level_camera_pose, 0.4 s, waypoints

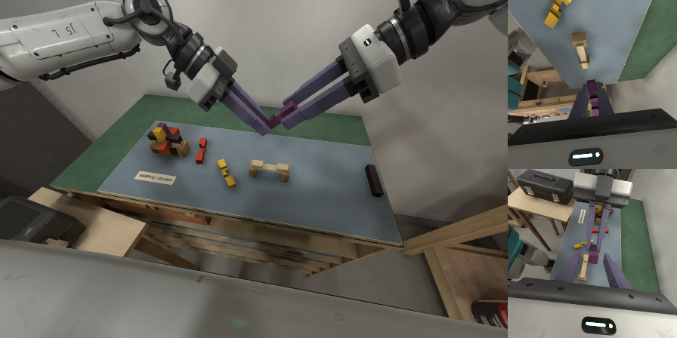R 74 210 305, -70 71 11, 15 0 99, 56. L 23 252 315, 70 71 -11, 15 0 99, 19. Base. Head 9 53. Camera 435, 0 80 60, 100 0 0
R519552326430571511515500599056 L506563329570571489515500599019 B500500500 E500500

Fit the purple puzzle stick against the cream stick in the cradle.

R519552327430571510515501599016 L506563329570571489515500599000
